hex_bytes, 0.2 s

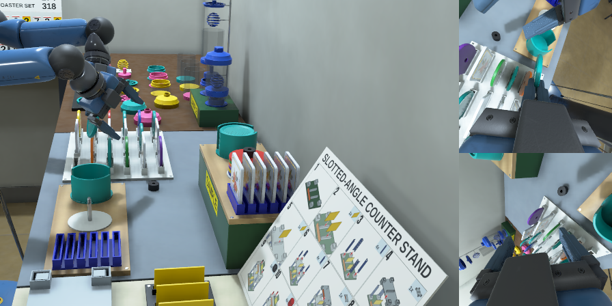R -230 459 1374, 47 71 53, -46 71 -53, 94. L -326 472 1451, 1 81 -59, -89 -26 -37, 8. Base. Camera 630, 2 37 93, 100 -5 0

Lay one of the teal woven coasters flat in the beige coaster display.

8008008008008008000009236838556F08C7530FFA800800800
